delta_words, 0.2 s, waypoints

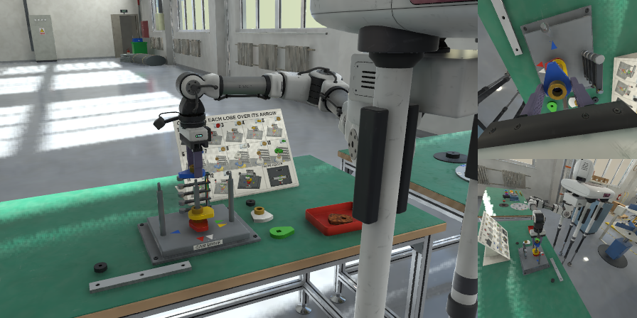R -125 360 1040, 0 100 -1, -38 0 93, 51. Base. Camera 1383, -1 30 95, 100 2 0

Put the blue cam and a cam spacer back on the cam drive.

R down 2 tipaway 0 close 16 B500500500
